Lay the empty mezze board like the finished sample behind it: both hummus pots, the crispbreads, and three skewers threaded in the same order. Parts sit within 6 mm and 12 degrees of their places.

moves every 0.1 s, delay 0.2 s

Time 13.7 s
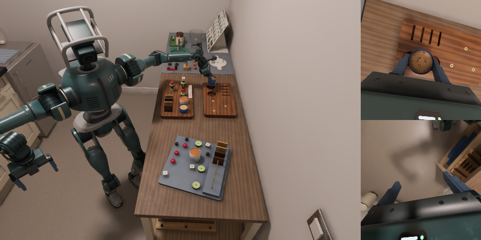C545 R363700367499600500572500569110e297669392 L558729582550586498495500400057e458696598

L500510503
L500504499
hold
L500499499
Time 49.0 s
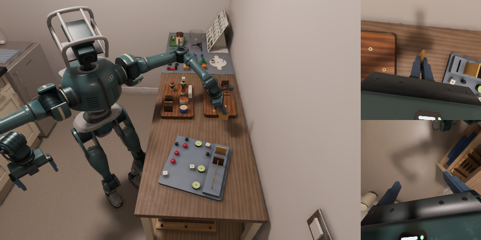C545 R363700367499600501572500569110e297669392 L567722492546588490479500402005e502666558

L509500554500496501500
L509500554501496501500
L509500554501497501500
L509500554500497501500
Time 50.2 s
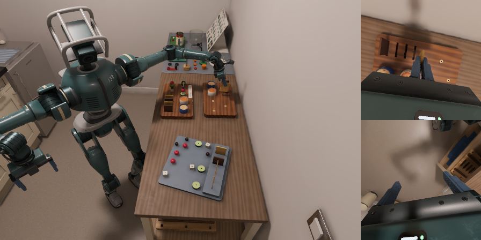C545 R363700367499600501572500569110e297669392 L577723560541591497493500400005e484678586

L504518524500499500500
L502516511
L501511503
L500505500
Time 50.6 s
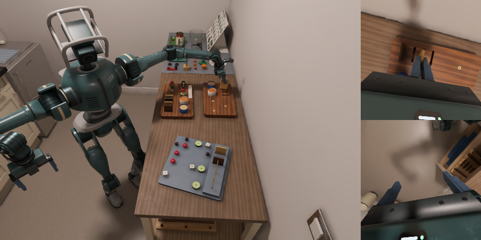C545 R363700367499600500572500569110e297669392 L580731577540591498496500400005e483678586

hold
hold
L503500505
L505501510
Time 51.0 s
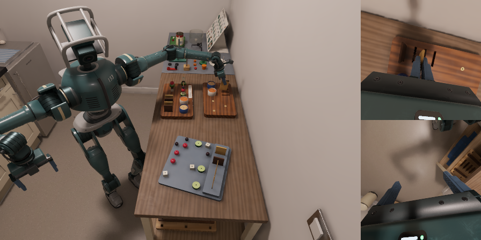C545 R363700367499600501572500569110e297669392 L580733577541591499496500400005e483678586

L506503510
L506503508
L505503505
L504503502
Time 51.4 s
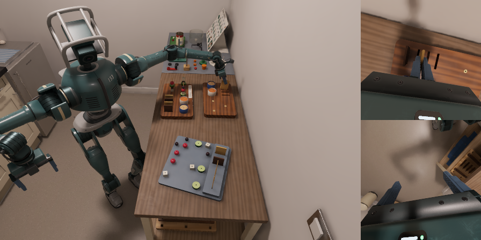C545 R363700367499600500572500569110e297669392 L582733581541591499496500400005e485677585

L504503501
L504502501
L504500500
L503500499500500499500
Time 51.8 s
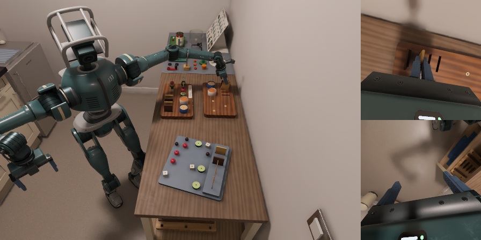C545 R363700367499600500572500569110e297669392 L584735582541591499496500400005e487676583

L499504500500499494500
L495506501500499489500
L496503500499500491500
hold
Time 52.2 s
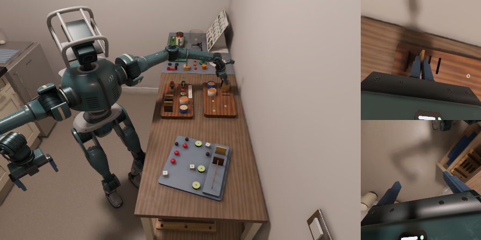C545 R363700367499600501572500569110e297669392 L585735582544590499496501400005e486677583

hold
L500500500
hold
hold
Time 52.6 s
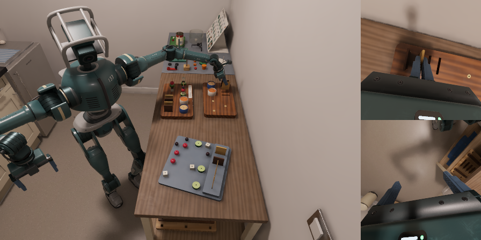C545 R363700367499600501572500569110e297669392 L584736582551586498496500400005e482679588

hold
L500500501
hold
hold
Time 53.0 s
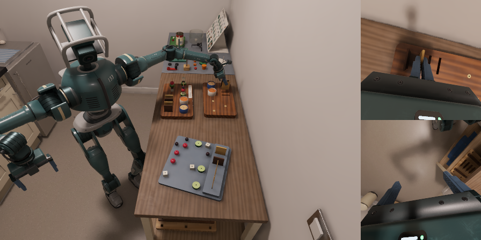C545 R363700367499600500572500569110e297669392 L584736582551586498496500400005e482679588

hold
L499505500
L499510500
L499511500
L500507500
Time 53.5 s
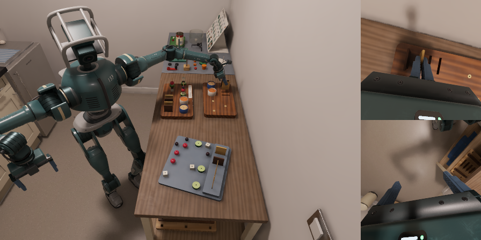C545 R363700367499600500572500569110e297669392 L584736582551586498496500400005e482679588

L500503499
L500502500
hold
hold
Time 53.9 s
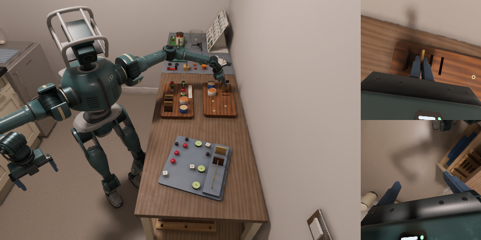C545 R363700367499600501572500569110e297669392 L584740582551586498497500400005e482679587

L500502500500500501513
hold
hold
hold
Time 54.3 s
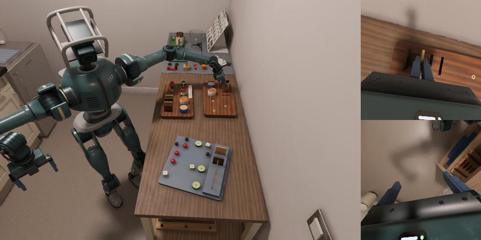C545 R363700367499600501572500569110e297669392 L584740582551586498497500400006e482679587

L500493500
L500483500e497504502
L500475500
L500470498
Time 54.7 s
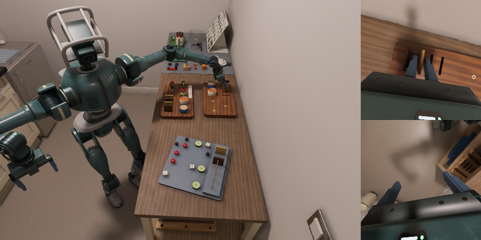C545 R363700367499600501572500569110e297669392 L584740582550586498496500400018e482679587

L497473490
L494481475500501500500
L492489461501502500500
L491493451500503500500
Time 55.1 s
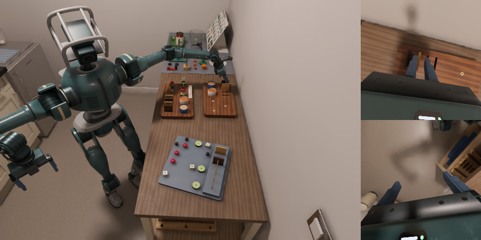C545 R363700367499600500572500569110e297669392 L583728580550586498496500400018e481680588

L490495446500503500504
L489496446500503500500
L489496446
L489496446500502500500
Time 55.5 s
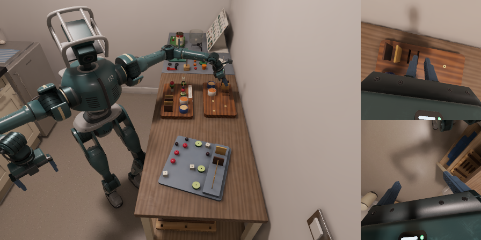C545 R363700367499600500572500569110e297669392 L579724560550586497493501400019e481679588

L489496445500503500500
L489496447499503500500
L489496446499503501500
L489496446500503501500
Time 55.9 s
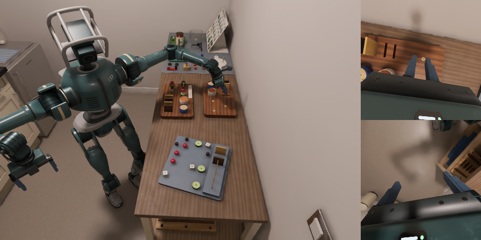C545 R363700367499600500572500569110e297669392 L575722537551586495489501401022e486676584

L490496446500503500500
L489496447e518488472
L489496447500502500500e518485470
L490495446500503500500
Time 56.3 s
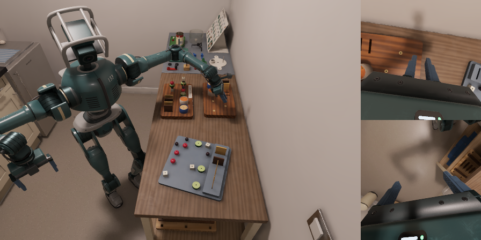C545 R363700367499600500572500569110e297669392 L570720513550586493485500401022e494672574

L490496446500503500500
L489497446500503500500
L489499447500503500500
L489501446499503500500
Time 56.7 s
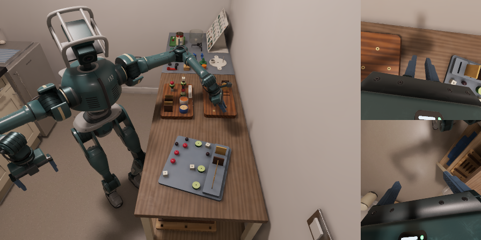C545 R363700367499600500572500569110e297669392 L565718489550586491482501402022e502666560

L489503446499502500500e509491454
L489504446500502500500
L490505446500503500500
L489507446500503500500
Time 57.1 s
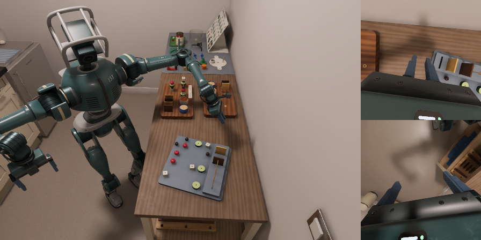C545 R363700367499600500572500569110e297669392 L560719466549586489478500402022e507663541

L490506447500503500500
L489506446499503500500
L489508447499503500500
L489510448500503500500
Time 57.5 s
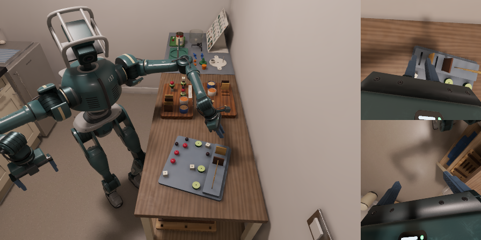C545 R363700367499600500572500569110e297669392 L556721442549587488474501403022e507663520

L492512457
L495514473
L498513487
hold
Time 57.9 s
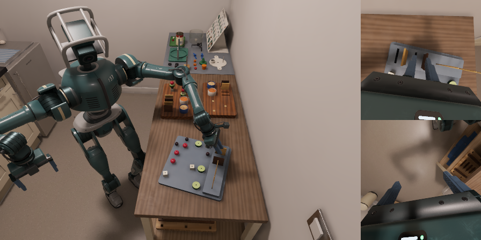C545 R363700367499600500572500569110e297669392 L551726420548587486471500404022e502667499

hold
hold
hold
hold
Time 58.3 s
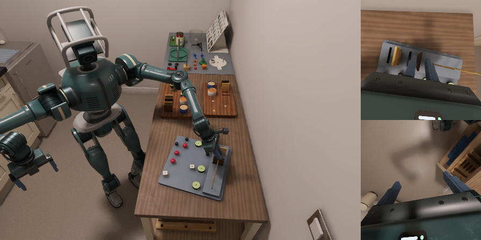C545 R363700367499600500572500569110e297669392 L551729417548587486471500404022e501669495

hold
hold
L501500500
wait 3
L500506500500501500500
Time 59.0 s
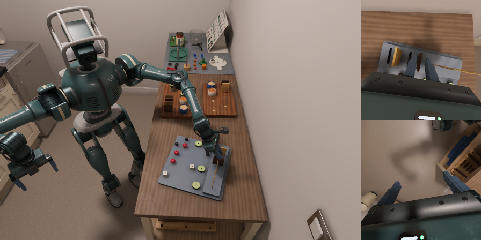C545 R363700367499600500572500569110e297669392 L551729417548587485471500404022e501669495

L500511500500501500497
L500515501
L500516501500500500497
L500515500
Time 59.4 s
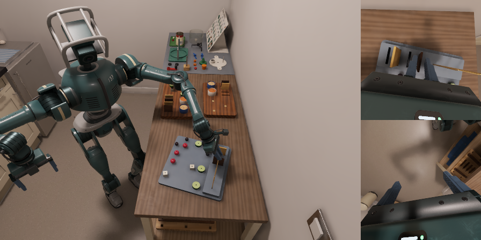C545 R363700367499600500572500569110e297669392 L551732417548587485470500405019e501670495

L500512500
L500508500
hold
hold
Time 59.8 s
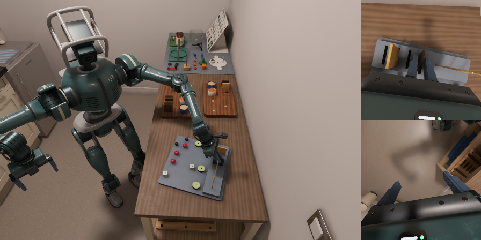C545 R363700367499600500572500569110e297669392 L551738417548587485470500405016e500673495

L500499500500500500497
hold
hold
L500500500500500500497
hold
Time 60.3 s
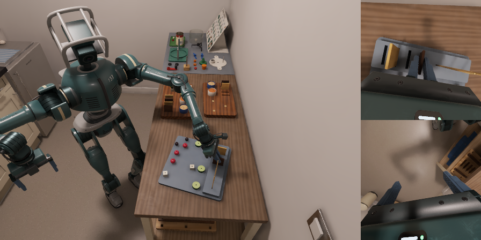C545 R363700367499600500572500569110e297669392 L551738417548587485470500405013e500674495

L500500500500500500497
hold
L500500500500500500497
hold
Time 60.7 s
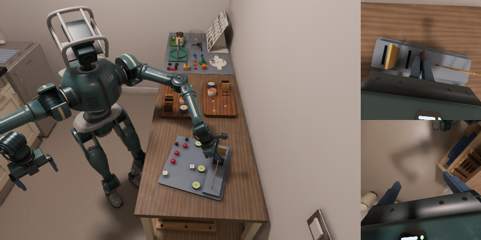C545 R363700367499600500572500569110e297669392 L551738417548587485470500405006e500674495

hold
L500500500500500500508
hold
hold
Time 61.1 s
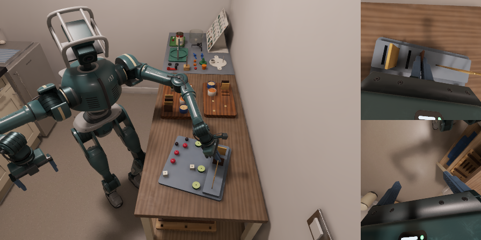C545 R363700367499600500572500569110e297669392 L551738417548587485470500405004e500674495

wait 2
L500492500
L500483501
L501474505e503483506
L502471511500499500500
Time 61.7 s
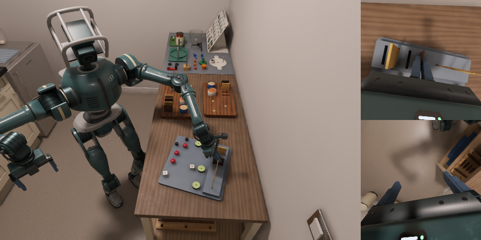C545 R363700367499600501572500569110e297669392 L551737417548587485470500405005e500673495

L504465522
L506464532500498501500
L508467541
L509475546501498501500
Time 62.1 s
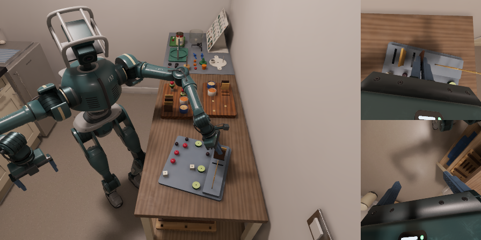C545 R363700367499600501572500569110e297669392 L552726421548586485470500405005e503665501

L510485550501497502500
L510495551501497502500
L510502553500497501500
L510505553500497501500
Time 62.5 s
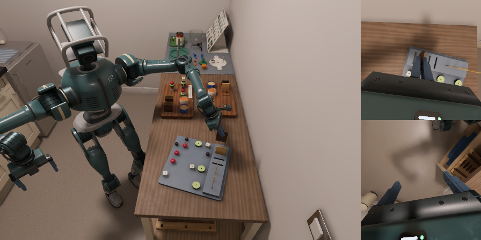C545 R363700367499600501572500569110e297669392 L556713442547587487474500404005e507660520

L510506552500497502500
L510507552501497502500e494504541
L510507553501497501500
L510506553501497501500
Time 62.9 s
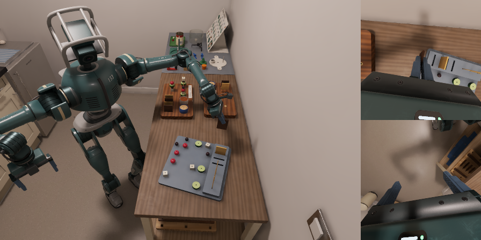C545 R363700367499600501572500569110e297669392 L560714462546588489477499403005e507662540

L511506553
L511506552500498501500
L510506553500497501500
L510506552501497501500
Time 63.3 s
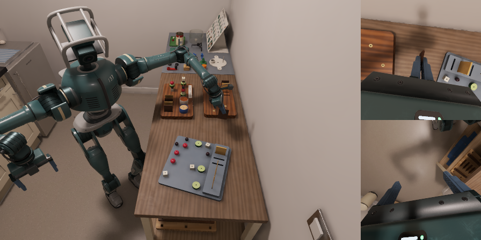C545 R363700367499600501572500569110e297669392 L565717488545589491482500402005e503665558

L510506552501497501500
L511507552500497502500
L511507553500497502500
L510506553501497501500
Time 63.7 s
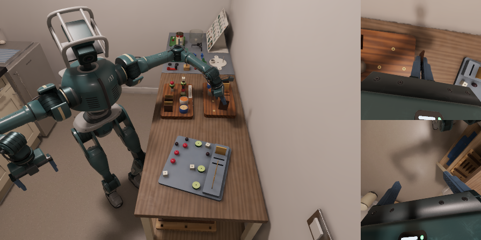C545 R363700367499600501572500569110e297669392 L569720511544590494486500401005e496670571

L510506552501497500500
L510506551500497501500
L511506552500497501500
L510506552500497501500
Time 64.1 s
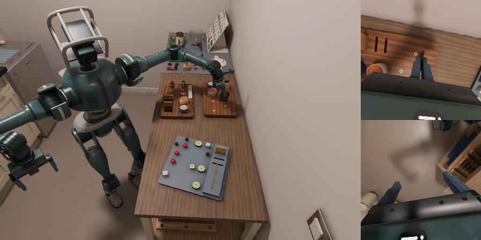C545 R363700367499600501572500569110e297669392 L573723534542590496490500401005e489674580

L510507552501497501500
L509508548501498501500e496505503
L508511537500498501500e498504501
L505514525e499502500
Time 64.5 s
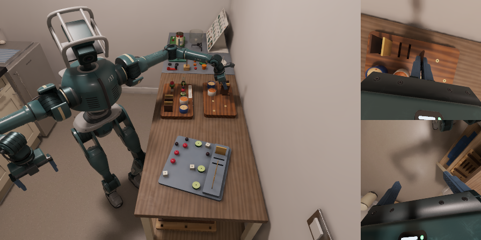C545 R363700367499600500572500569110e297669392 L578726557541591498494500400005e485676585

L502513512e500501500
L500510503
L500505500
hold
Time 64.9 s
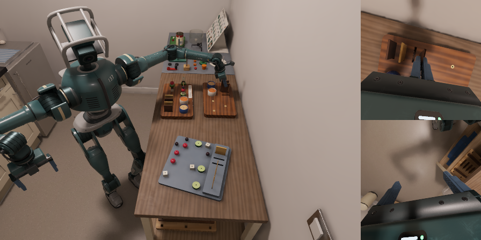C545 R363700367499600500572500569110e297669392 L580731569540592498496500400005e485677585

hold
L500500499
hold
hold
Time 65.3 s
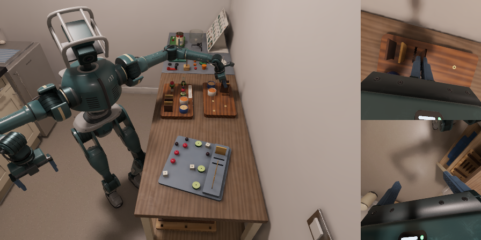C545 R363700367499600500572500569110e297669392 L580732569540592499496500400005e485677585

hold
L500500499
hold
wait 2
L503500506
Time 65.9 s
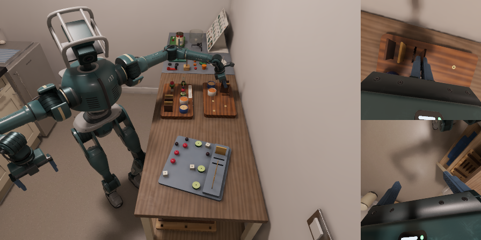C545 R363700367499600500572500569110e297669392 L580732568540592499496500400005e485677585

L505501511
L507503511
L507504508
L505503504
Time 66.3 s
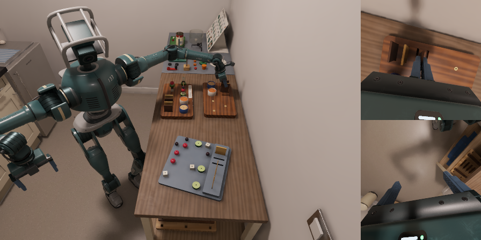C545 R363700367499600500572500569110e297669392 L581733571540592499496500400005e485677584

L503503501
L503503501
L504503502
L505503502
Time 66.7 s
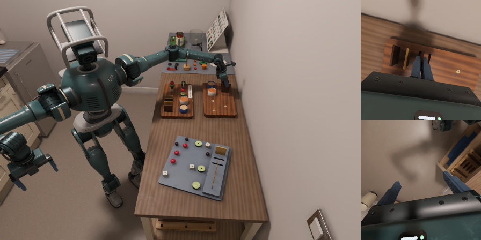C545 R363700367499600500572500569110e297669392 L583734573540592499496500400005e487676582

L504503500500500499500
L499503499500500493500
L495504499500500489500
L496503500499500491500
